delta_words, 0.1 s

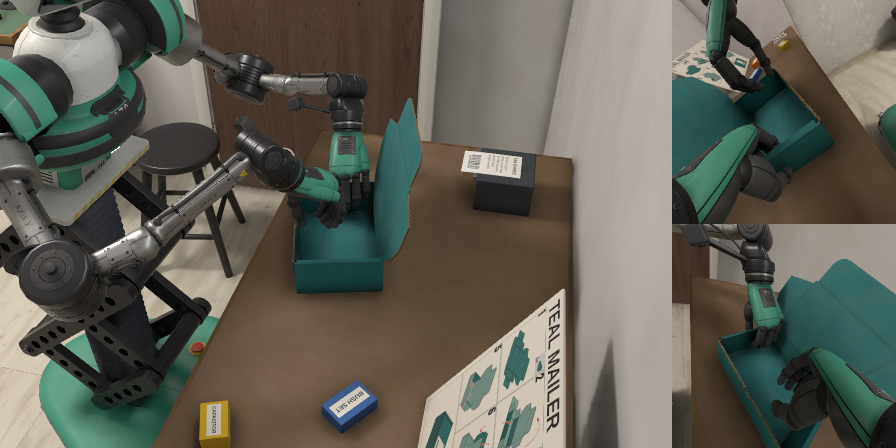R -58 758 963, -8 99 10, 87 2 49, 22, tips 15 29 124, 21 66 125, 4 66 125, -12 66 122, -27 68 109. L -8 832 1110, -1 100 0, 0 0 100, 5, tips 15 -42 121, 19 -61 125, 4 -61 124, -13 -61 121, -27 -62 109. Base. Camera 861, -1 63 78, 100 2 0

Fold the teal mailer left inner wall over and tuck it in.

R left 12 up 6 away 9 tipaway 3 cw 8 tipleft 3 open 1t500500500i500500500m500500500r500500500l500500500 L down 2 tipaway 0 close 4t503479489i500517493m500509495r500502499l500500500 B500500500
